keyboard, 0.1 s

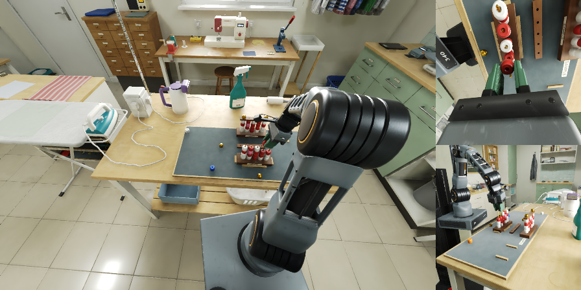R 220 515 436, -27 96 2, 6 0 100, 23. Base. Camera 672, 0 77 63, 100 0 0

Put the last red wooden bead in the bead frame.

> f5 x22
